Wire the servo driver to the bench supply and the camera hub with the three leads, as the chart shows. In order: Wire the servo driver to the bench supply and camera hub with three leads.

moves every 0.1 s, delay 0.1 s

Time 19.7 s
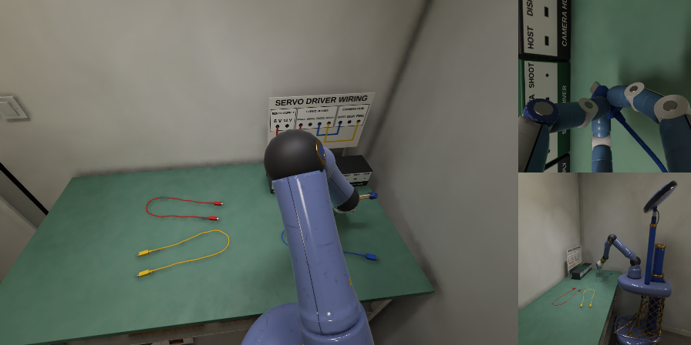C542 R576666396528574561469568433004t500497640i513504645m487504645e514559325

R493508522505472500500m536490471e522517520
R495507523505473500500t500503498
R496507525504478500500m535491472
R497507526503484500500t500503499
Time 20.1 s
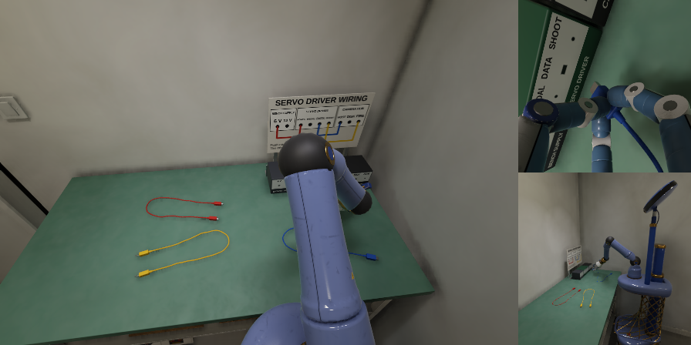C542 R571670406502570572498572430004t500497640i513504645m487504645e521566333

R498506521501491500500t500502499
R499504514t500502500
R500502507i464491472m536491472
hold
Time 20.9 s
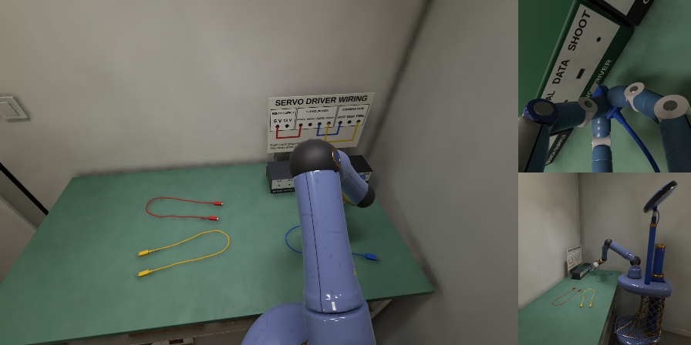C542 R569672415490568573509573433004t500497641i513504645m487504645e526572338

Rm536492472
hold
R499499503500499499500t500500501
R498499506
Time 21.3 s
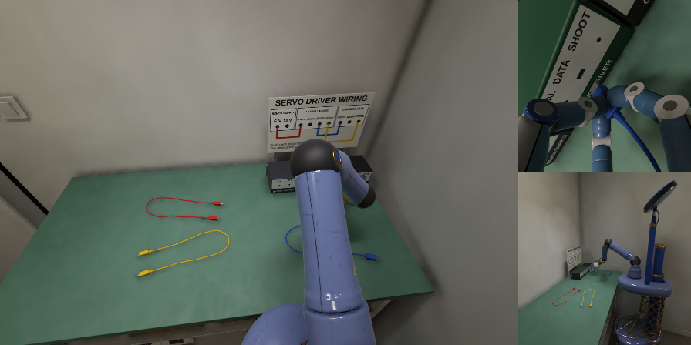C542 R569673415490568573508574433005t500496641i513504645m487504645e526572338

R498499508499498499500i463492471
R498500509t500499500
R499500509i464492472
R498500507t500499501m536493472
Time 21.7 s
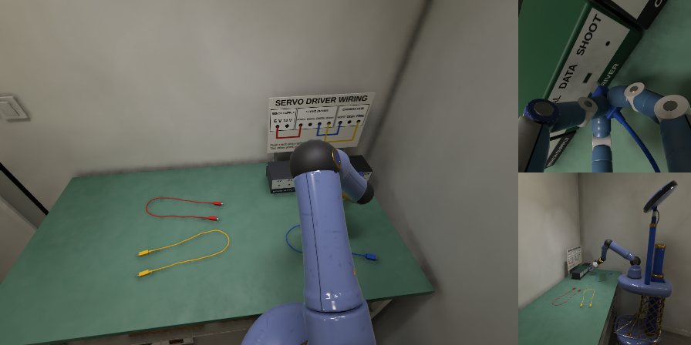C542 R568672418489568572511573432005t500496641i513504645m487504645e526573338

R499499505
R499499504
R500499504t500499501
R500500504
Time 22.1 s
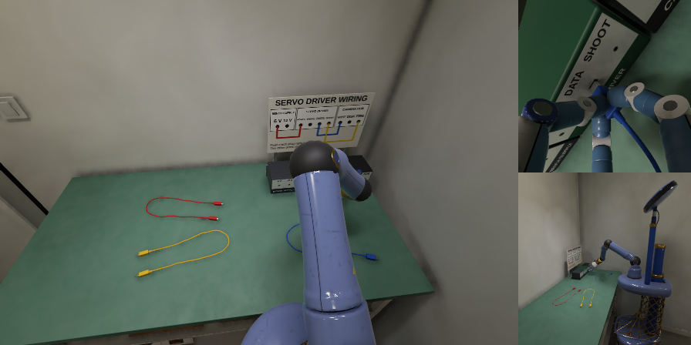C542 R568672420489568572511573432005t500495642i513504645m487504645e526574339

R500500504
R499499504i464493472
R499499504t500499501
hold
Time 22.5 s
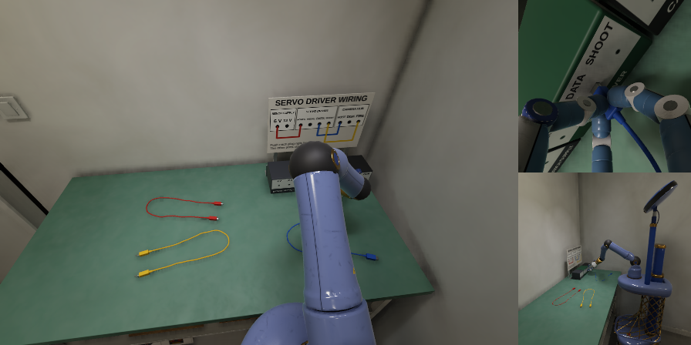C542 R568672421489569572511573432005t500495642i513504644m487504644e526574339

hold
hold
R500499504
R499499505
R499499506
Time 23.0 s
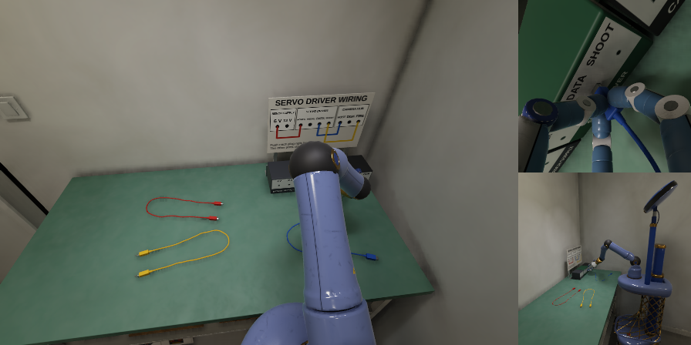C542 R568672422489569572511573432006t500495642i513504644m487504644e526574339

R499500506
R499500507
R498499507
R498499507i464492473
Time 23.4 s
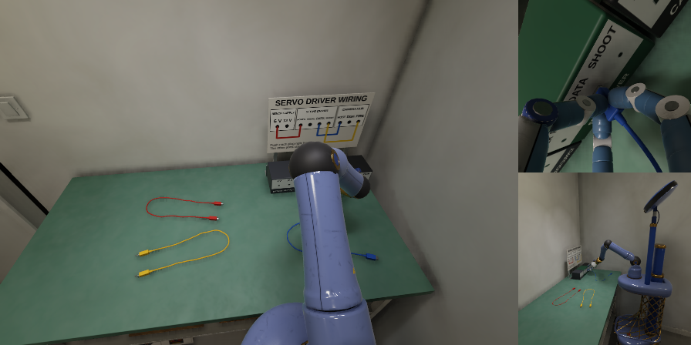C542 R568672423489569572511572432006t500494642i513505644m487505644e527575340

hold
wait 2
R498500507
hold
hold
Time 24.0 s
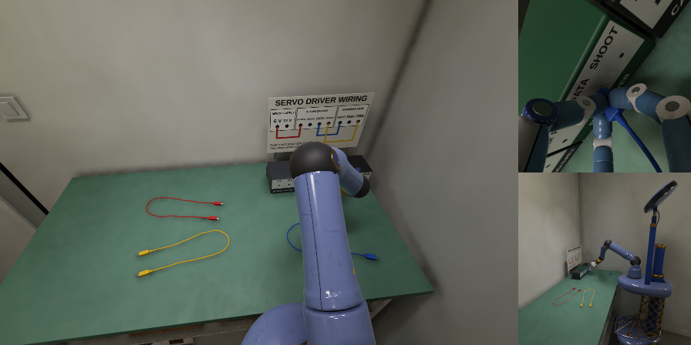C542 R567672423489569572511572432007t500494643i513506644m487505644e526575340

R498500505
hold
hold
R498499506
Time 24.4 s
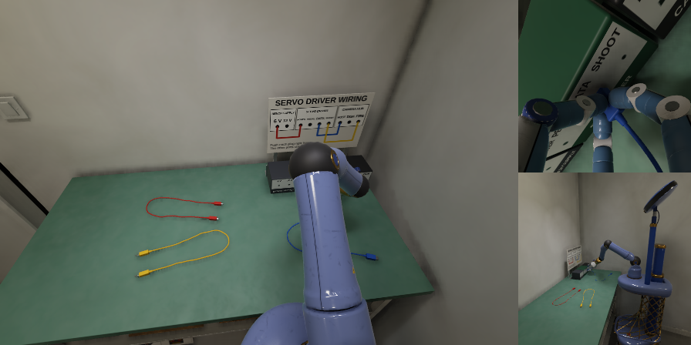C542 R567672424490569572511572432007t500494643i513506644m487505644e526575340

hold
Rm537492473
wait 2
R499499502i481493489m520493488
R501499498i499500500m500499500
R501497498t500499500i500501500m499500500
R501494497t500498500i500501500m499502500
R501487493t500497500i501501499m499502499
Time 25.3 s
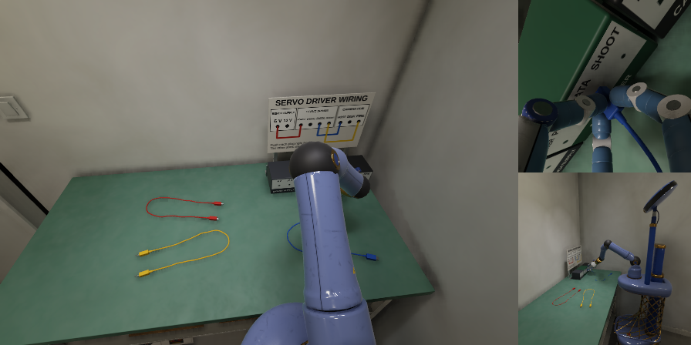C542 R568672423489569572511573432010t500494643i515506645m485505645e527575339

R502480486500502500500t500497500i501501499
R504479474496509500500t500487502i508506501m493505501
R506483464492516500500t500482503i511508502m489508502
R507489461488523500500t500483503m491507502
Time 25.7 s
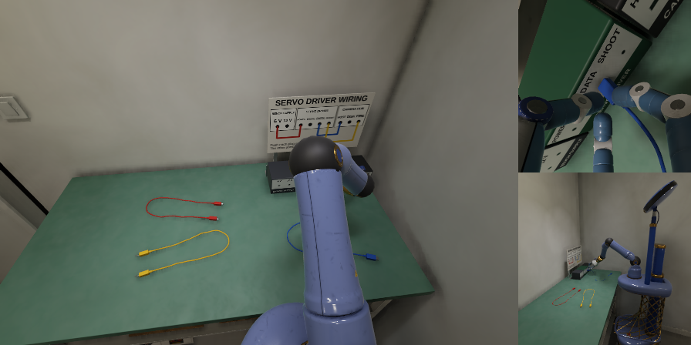C542 R569665417493570572507572431016t500488643i517508644m483508644e525567334

R507496465486526502500t500490502i505504501
R507499468485527503500t500495501e492481480
R508499468485527504500e487489486
R508499468487528505500e477500494
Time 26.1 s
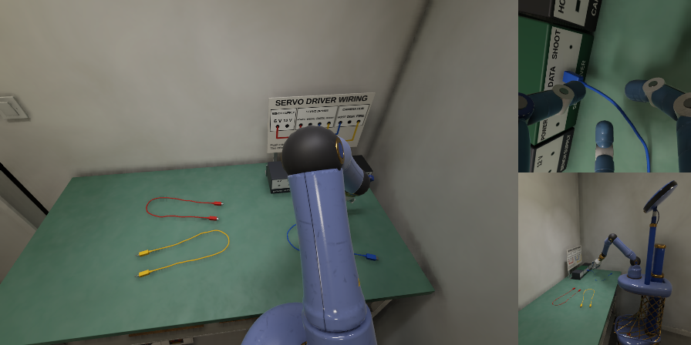C542 R572663402513581557480558421042t500472646i525515646m475514646e520557324

R509500468488528505500e467511501
R509501467490529505500
R509501465493531505500
R509502464496531502500
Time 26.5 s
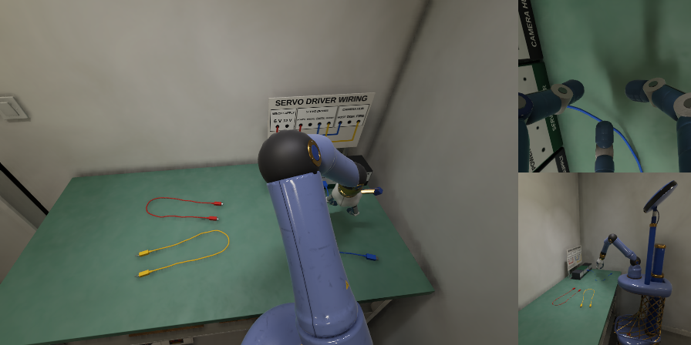C542 R576662388525590536446544428043t500470647i525515646m475514646e510558322

R510503464498531500500
R509504464500531497500
R509505464501531495500
R508506465501530493500
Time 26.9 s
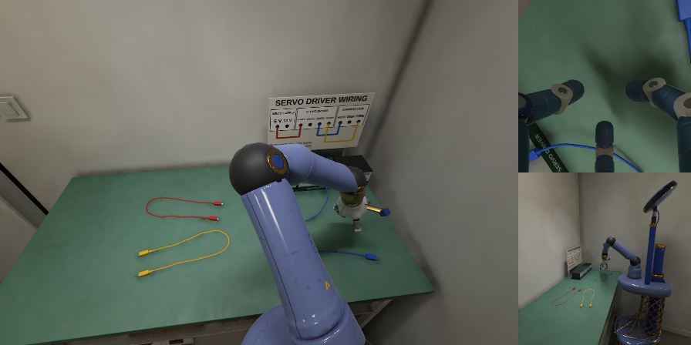C542 R581663373536591521419542458043t500470647i525515646m475515646e498565323

R509507466500530491500
R509509467500529491500
R508510468499528491500
R508514469499523493500
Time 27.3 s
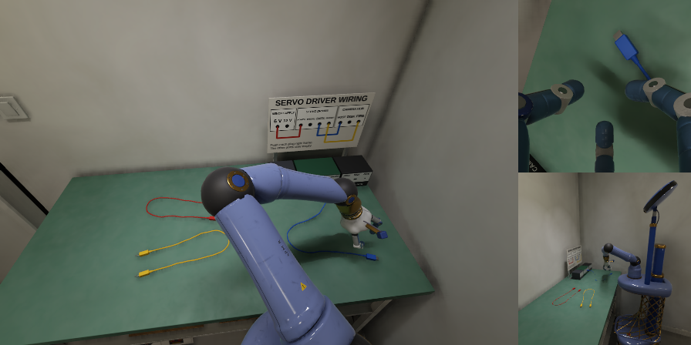C542 R585666358551586504414551495043t500470647i525515646m475515646e485580324

R507516472499516496500
R505515481499509498500
R503512490
R501507497499501500500
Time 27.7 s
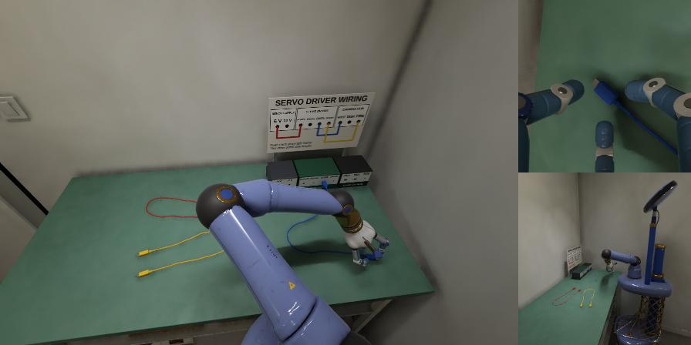C542 R587672347556582490419557516043t500470647i525515646m475515646e480593327

hold
R500500500
hold
R501500501
R504503504500501500500
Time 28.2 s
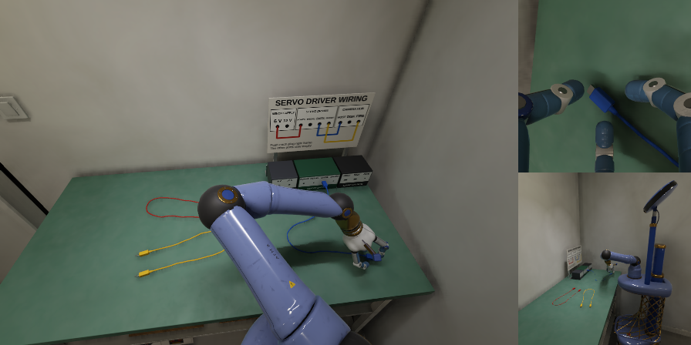C542 R588673346556582489420557516043t500470647i525515646m475515646e481594327

R508506508
R511509511500501500500
R511511510500501500500
R508512507500501500500
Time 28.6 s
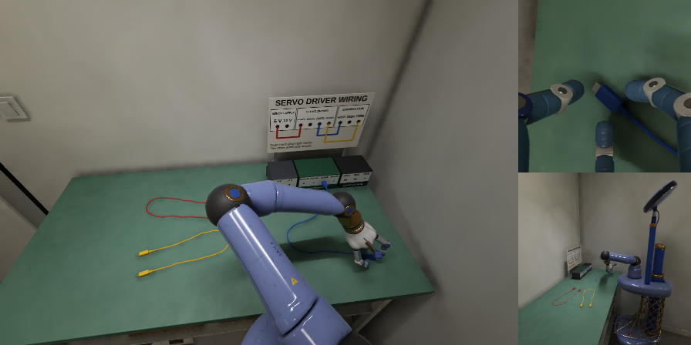C542 R591676349556582488420557517043t500470647i525515646m475515646e484596331

R504512504
R502510502
R500507501
hold
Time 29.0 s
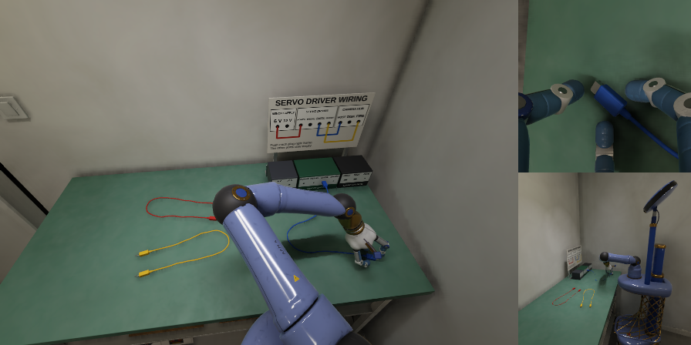C542 R593681351556582487420557517042t500470647i525514646m475514646e486600334

R500502500
Rm499502501
Ri501502501m499503501
Rt500503500i499501501m501501501
Rt500509500i494498501m506498501
R501503500t500512500i490496501m510496501
Rt500512500i489496500m510496500
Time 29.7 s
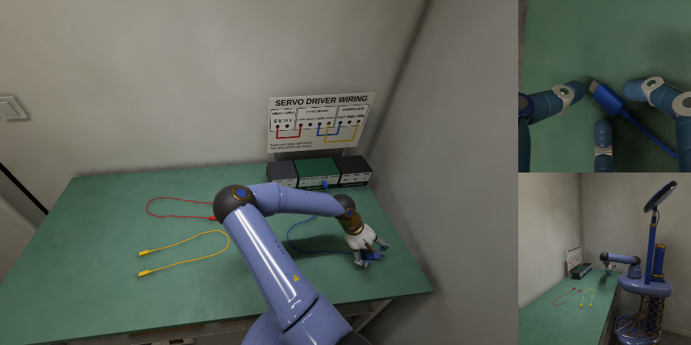C542 R593681351556582488420557518038t500474647i525512646m476512646e486600334

Rt500511500i489496500m511496500
R500502500t500505500i495499500m505499500
R500502500t500501500i499501500m501501500
Rt500502498i495499497m505499497
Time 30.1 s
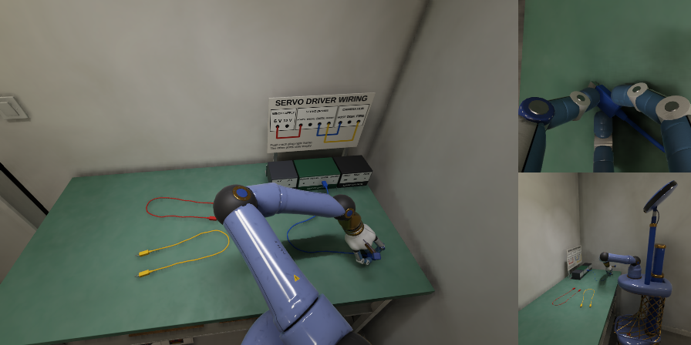C542 R593682351556582488420557518014t500487647i515507647m485506647e487600334

Rt500507496i489496494m511496494
R500502499t500512493i483493490m517493490
R500501500i483493490m517493490
R500500500i483493491
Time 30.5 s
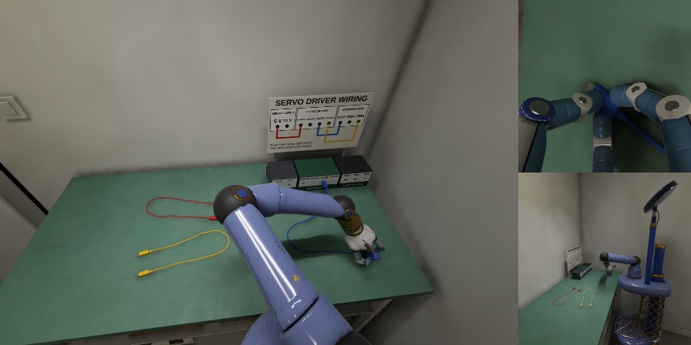C542 R593683351556582488420557518011t500490645i514505645m486505645e486601334

R500498500t500507496m517494491
R500496500t500506497
R500493500i483495491m518495491
R500490500t500503499i482495491
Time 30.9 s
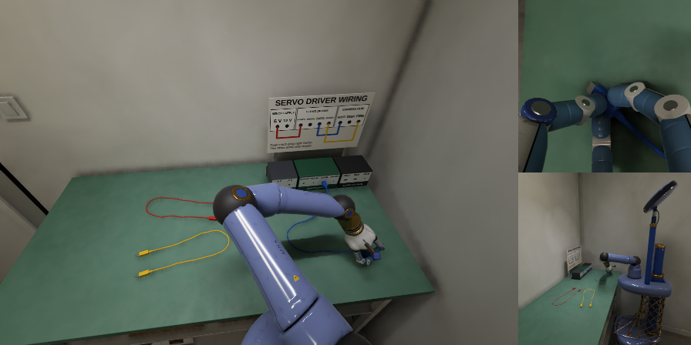C542 R593682351556582488420557517007t500494642i514504645m486504645e486600334

R500490500m518495490
R500493499i482496490m519495490
Rt500502499i481496490
Rm519496490
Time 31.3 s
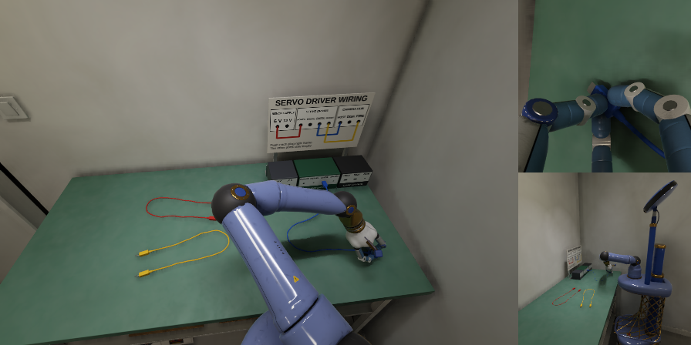C542 R593678351556582488420557518007t500494642i514504645m486504645e486598333

hold
R500499500t500504498i477494487m523494487
R500495501t500512493i469489477m532489477
R500489502500499500500t500513492i467488475m533488475
R501480510501492502500
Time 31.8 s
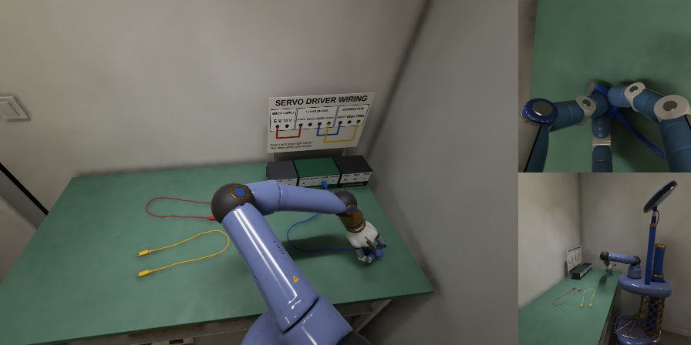C542 R593677351556582488420557517006t500495642i513504645m487504645e486598333

R501473519501483504500i466489474m534488474
R502474525501476506500t500509494m534489474
R502481528500473508500
R503487530500471508500t500508495i466489473m534489473
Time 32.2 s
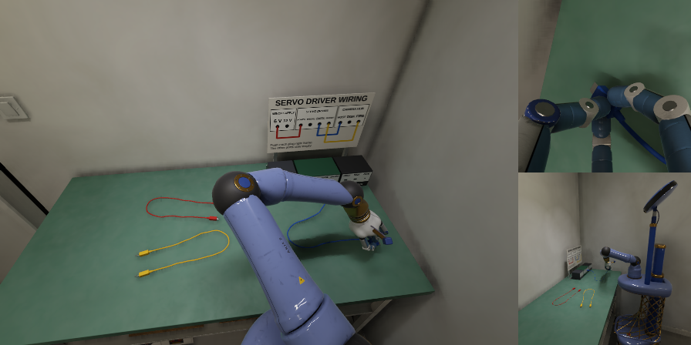C542 R593668358553585499415553501004t500497641i513504645m487504645e490585330

R503490532499470508500i465489473m535489473
R502493532499470506500
R502495533499470504500t500507496i465489472m535489472
R502497533501470501500
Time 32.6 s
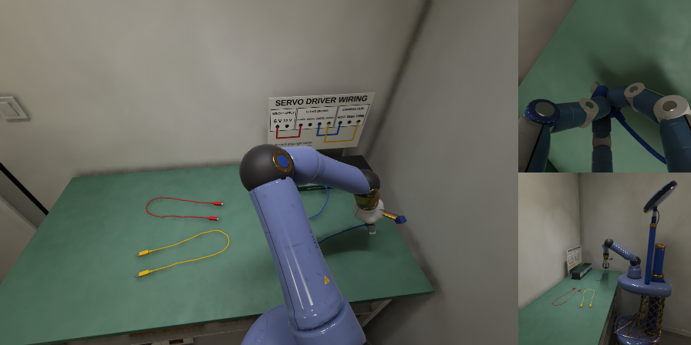C542 R593664371540590517417543463004t500497641i513504645m487504645e505568329

R502499533502469499500t500506497i464489472e535483497
R501501533505469497500m536489472e537484496
R501503532507470496500i464489471m536489471e541484494
R501504531510471495500t500505497e545487494
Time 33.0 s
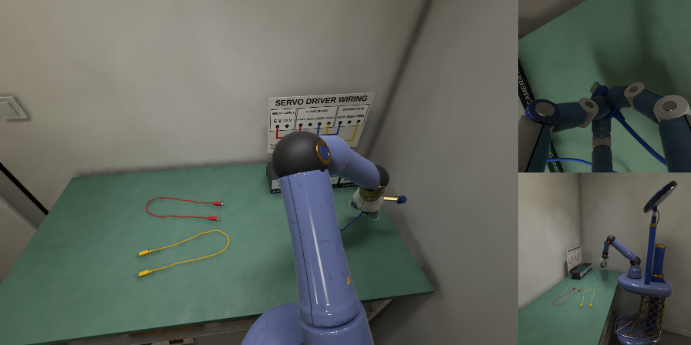C542 R594664385529590533441544432004t500497641i513504645m487504645e519561328

R501505529511472494500i464490471m536490472e540495498
R501506529513473495500t500505498e531506506
R502508529514473496500t500504498
R502509529515473498500i464490472
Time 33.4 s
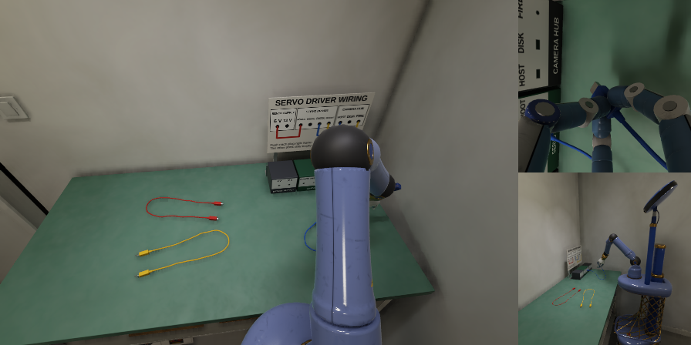C542 R594666399518582555475558422004t500497641i513504645m487504645e534559328

R501510529514474499500
R500511530511478500500t500503498i464490471
R499511530507484500500t500503499m536490471
R498508524504492501500t500502499
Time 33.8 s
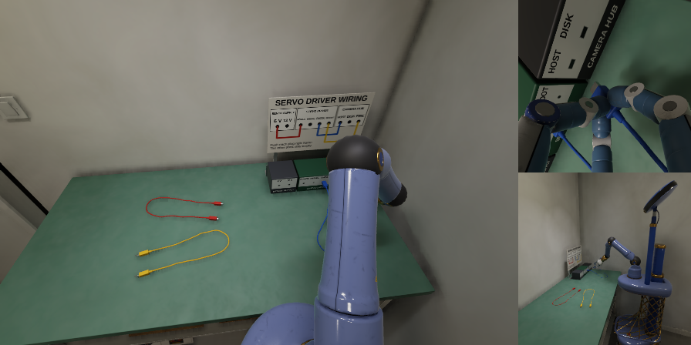C542 R594669411497570571504571430004t500497641i513504645m487504645e544569336

R498506516502497501500i464491471
R498503507
R499502502t500501500m536491471
Ri464492472
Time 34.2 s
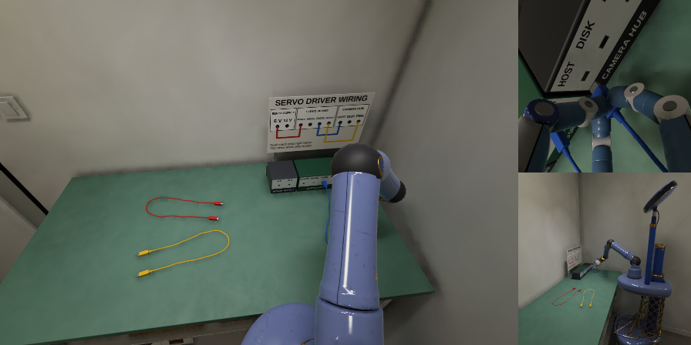C542 R593672419491568573509573432004t500497641i513504645m487504645e547575339

Rm536492472
Rt500501500
R500501502500499501500t500500501
R500502505499498501500
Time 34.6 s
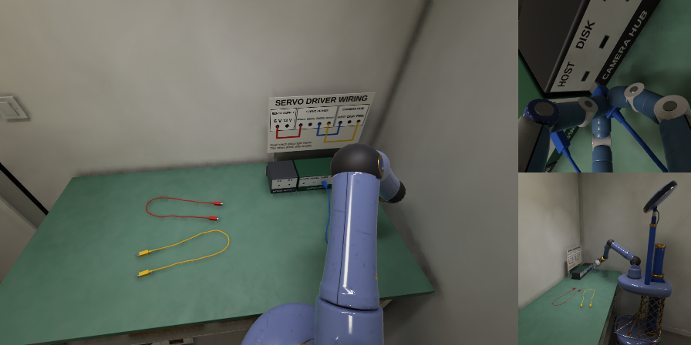C542 R593672419490568573508573433005t500496642i513504645m487504645e547575339

R500502506499498501500
R499501507
R499500506500499500500t500499501i463492471m537492471
R499499506
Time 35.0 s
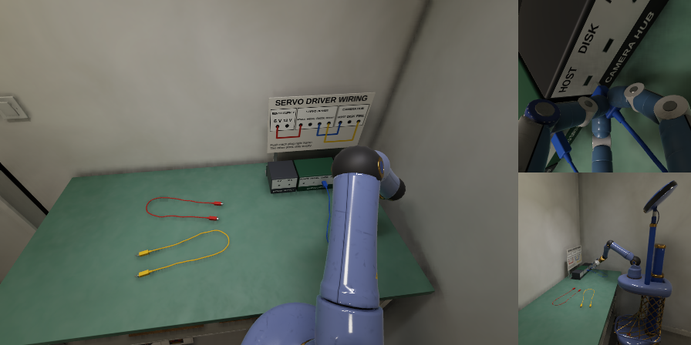C542 R592673422488568572509573432005t500496642i513504645m487504645e548577340

R499499504
R499500504
R500500504
R500500504
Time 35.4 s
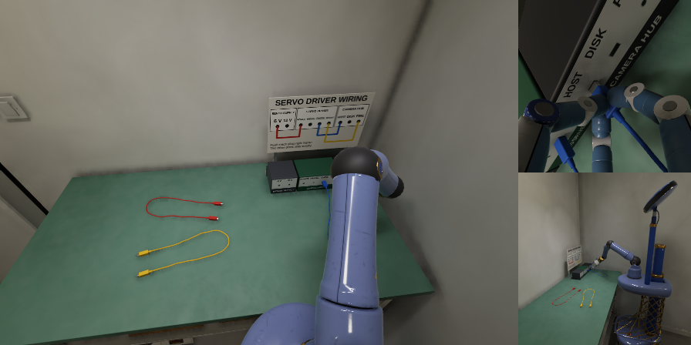C542 R592673424488568572510573432005t500496642i513504645m487504645e548578340

R499500504
R498500505
Rm537492471
hold
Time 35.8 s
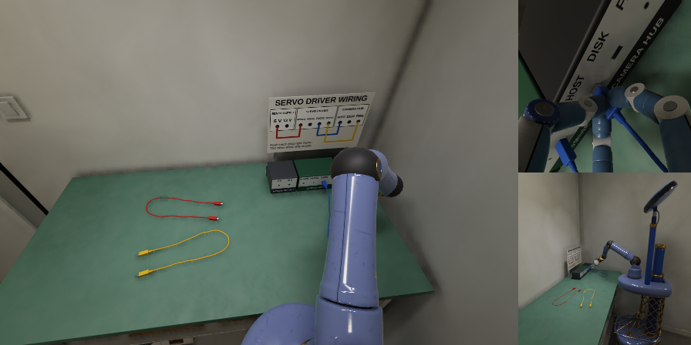C542 R592672425488569572509573432005t500496642i513505645m487505645e548579341

hold
R498501504
hold
R497501505
R496501506
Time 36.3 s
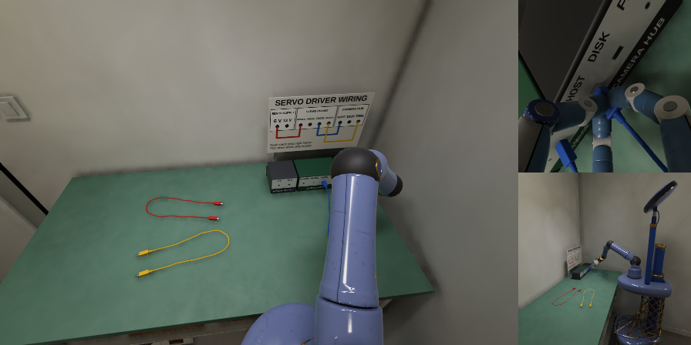C542 R592673425488569572509573432005t500496642i513505645m487505645e548579341

R496501508
R497500509
R497500509
hold
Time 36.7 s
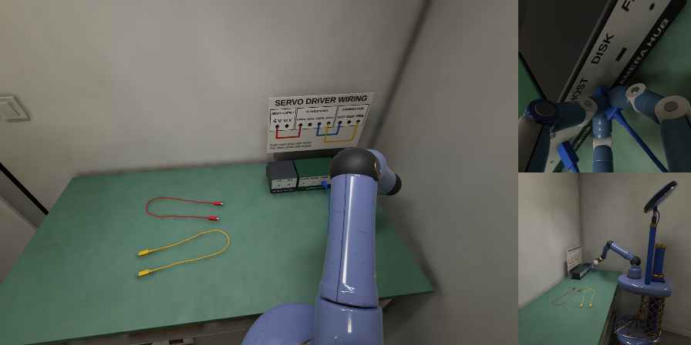C542 R591673426488569572509573432006t500496642i513505645m487505645e548579341

R497500506
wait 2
R499500502i480492488m521493487
R501499498i499500500m501500500
R501497498t500499500i500501500m499501500
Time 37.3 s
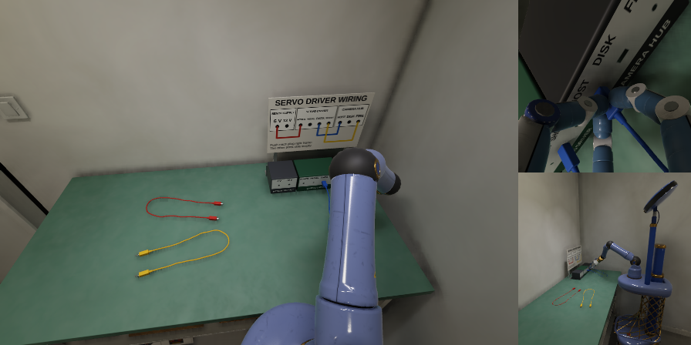C542 R591673426488569572509572432006t500496643i513505645m487505645e548579341

R500494498t500498500i501501500
R499489495i501501499m499501499
R496484490t500497500i501501499m499501499
R482481482498499500500t500487502i507505501m492506501
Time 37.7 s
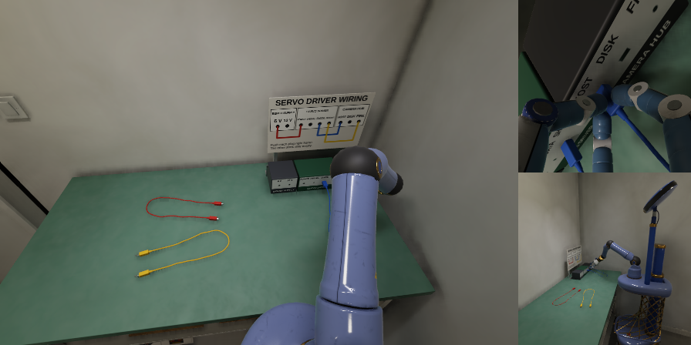C542 R591670425488568572510573432010t500494643i515506645m485506645e548577340

R466482475496497500500t500482503i509507502m491507502
R452486472494493499500t500484503m493506502
R447491473492489498500t500490502i504503501
R445495475491485497500
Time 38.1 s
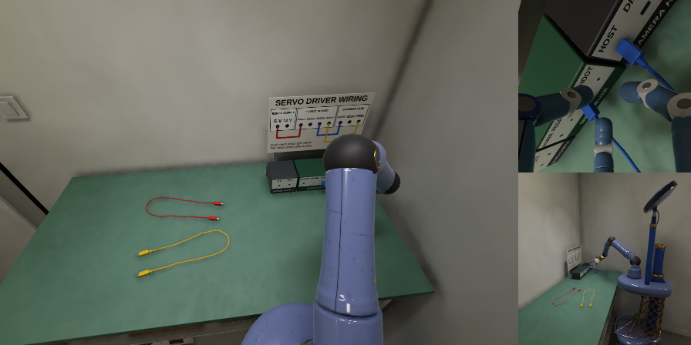C542 R579663415486571569513570430033t500477646i523512646m477512646e540565333

R444497476491483497500i500501500
R443498476493481497500t500499500e476484485
R443498475495480498500e478486485
R443498475497480499500
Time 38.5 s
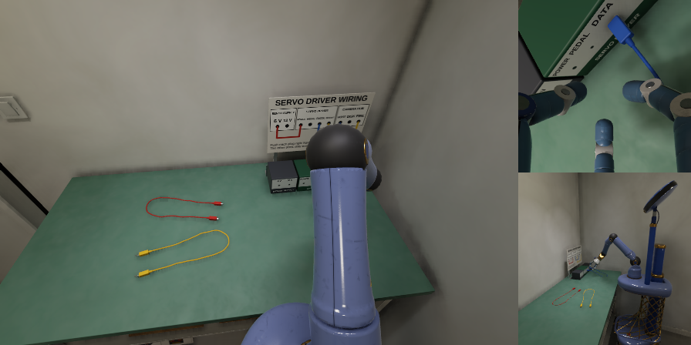C542 R556662405475579556532562428038t500473647i524514647m476513647e530557326

R444499476498480500500
R444499476499481500500
R443500476499481500500
R443500476500480500500
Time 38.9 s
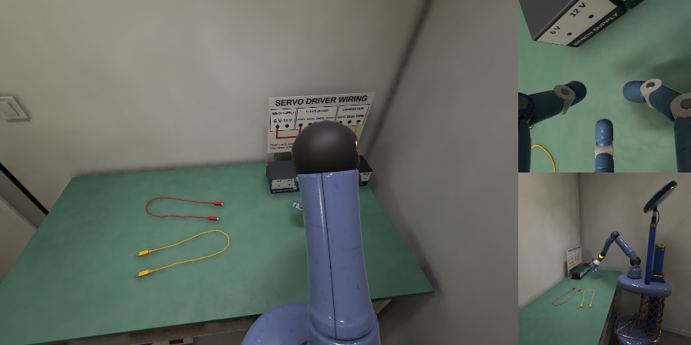C542 R533661394463581546551559438038t500473646i524514647m476513647e523551319

R444500476500480500500
R444500476500481500500
R444500476499481500500e484497490
R444500477499481501500e483499492
